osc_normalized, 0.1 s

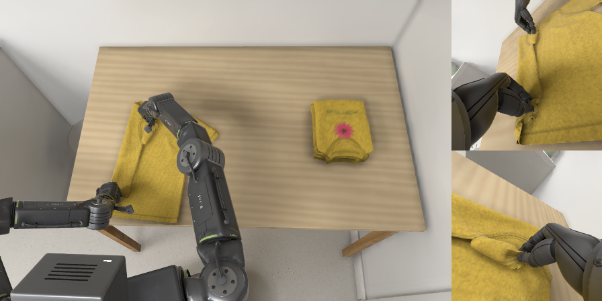R 699 -95 824, -3 -3 -100, 79 61 -5, 0, tips 15 32 105, 19 45 106, 3 41 106, -11 40 103, -24 41 92. L 450 59 823, 0 -1 -100, -100 5 0, 0, tips 10 -33 105, 18 -44 106, 5 -46 106, -11 -40 103, -24 -41 92. Base. Camera 20 -228 1952, 40 -7 -91, -26 -96 -4

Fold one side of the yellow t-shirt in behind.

[-0.008, -0.009, -0.001, 0.020, -0.004, 0.000, 0.34, -0.003, -0.106, 0.012, 0.001, 0.069, 0.001, -0.001, 0.084, 0.000, -0.001, 0.072, 0.001, 0.007, 0.040, -0.005, -0.010, 0.005, -0.004, 0.000, 0.000, 0.000, 0.35, -0.006, 0.117, 0.012, 0.003, -0.071, 0.001, -0.004, -0.042, -0.006, 0.005, -0.071, 0.001, 0.009, -0.058, -0.005, 0.000, 0.000, 0.000]
